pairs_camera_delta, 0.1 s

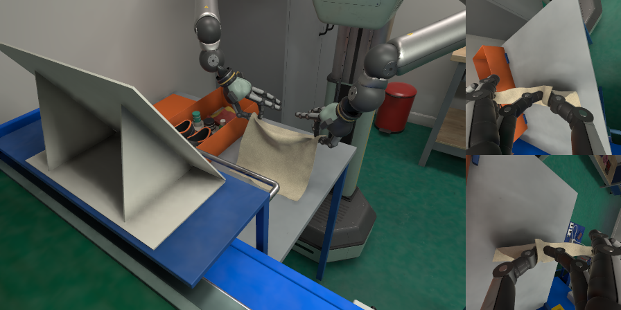R 78 -127 1029, 60 68 42, 77 -37 -51, 0, tips 0 -10 144, 23 80 145, 0 7 145, -23 88 141. L 253 -55 923, -21 34 92, 44 87 -22, 0, tips 0 10 144, 23 -78 145, 0 -7 145, -23 -86 142. Base. Camera 711, -5 -79 -61

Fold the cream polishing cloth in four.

R: position x=+0 y=+0 z=+0 thumb thumb_x=+0 thumb_y=+7 thumb_z=-3 index index_x=+0 index_y=-1 index_z=+0 middle middle_x=+0 middle_y=-10 middle_z=-4 ring ring_x=+0 ring_y=+0 ring_z=-1 | L: position x=+0 y=+0 z=+0 thumb thumb_x=+0 thumb_y=-6 thumb_z=-2 index index_x=+0 index_y=+0 index_z=+0 middle middle_x=+0 middle_y=+9 middle_z=-4 ring ring_x=+0 ring_y=-2 ring_z=-2 | base forward=+0 left=+0 turn_left=+0.0
